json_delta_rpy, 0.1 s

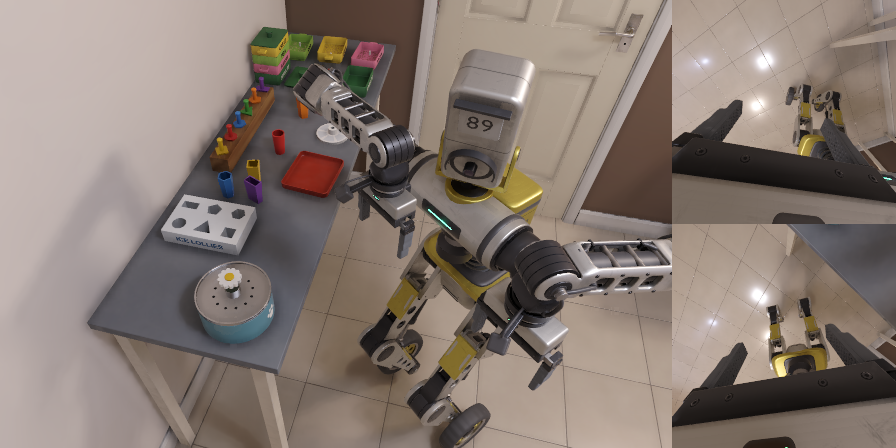R 280 5 317, 0 0 -100, 0 -100 0, 110. L 285 323 329, 0 0 -100, 0 -100 0, 110. Base. Camera 726 498 1044, -39 -57 -73, -82 57 0

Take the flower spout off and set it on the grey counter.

{"base": {"forward": 5.3, "left": 0.4, "turn_left": -2.5}}
